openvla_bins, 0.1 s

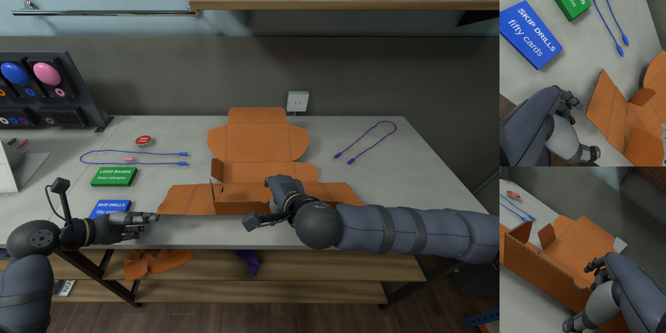R 51 91 565, -16 46 87, -10 -89 45, 60, tips 15 -4 124, 15 98 126, 6 44 74, -10 40 66, -21 39 60. L -250 132 573, 94 -1 35, 34 -12 -93, 47, tips 15 -5 125, 15 -89 125, 6 -44 74, -10 -40 66, -21 -39 60. Base. Head 10 45. Camera 563, 0 -70 -71

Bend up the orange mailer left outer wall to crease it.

128 134 130 133 129 127 160 128 128 128 128 128 128 128 128 128 128 128 128 128 128 128 134 128 128 128 128 128 124 128 128 128 128 128 128 128 128 128 128 128 128 128 128 128 128 128 128 128 128
